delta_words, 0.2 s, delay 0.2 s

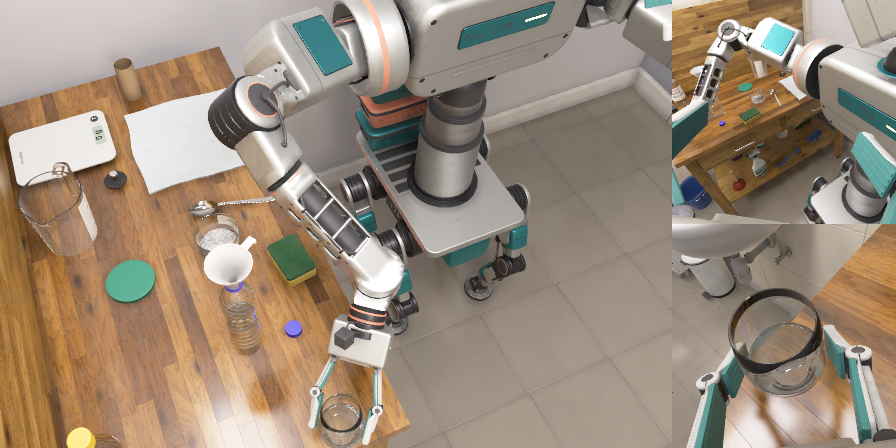R 1 1122 394, -23 63 -74, -95 0 30, 80. L 500 678 899, -95 31 8, 19 32 93, 144. Camera 2018, -1 81 59, 100 1 0

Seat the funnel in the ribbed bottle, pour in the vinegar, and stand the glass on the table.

R down 1 tipaway 0 close 11 L right 0
